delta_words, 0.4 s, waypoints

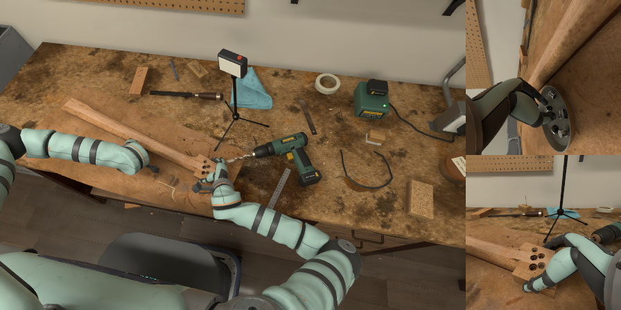R -111 724 311, -63 71 33, 46 0 89, 67, tips 12 -1 105, 17 79 106, 4 79 105. L -394 734 375, -53 85 -6, 11 0 -99, 9, tips 13 -24 104, 13 -55 105, 5 -37 63. Base. Camera 750, -3 89 45, 100 4 0

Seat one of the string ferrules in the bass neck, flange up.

R right 0 tipaway 0 close 15t501527499i499482500m500489499 L down 1 tipaway 0 close 7t500495500i500504500m500500499 B500500500
